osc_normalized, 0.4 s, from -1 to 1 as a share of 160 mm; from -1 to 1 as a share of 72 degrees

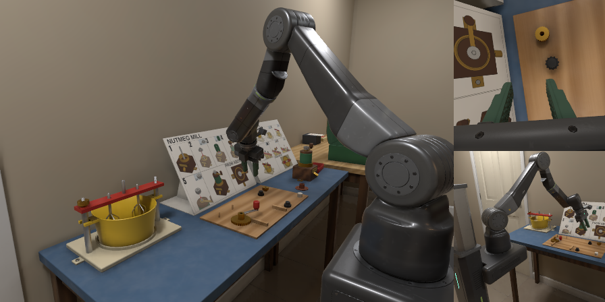R 617 -329 118, 14 -37 -92, -98 5 -17, 42. Base. Camera 33 582 434, 60 -77 -21, -79 -61 0

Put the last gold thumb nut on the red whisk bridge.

[-0.099, -0.498, -0.234, -0.086, 0.120, 0.027, 0.23, 0.000, 0.000, 0.000]
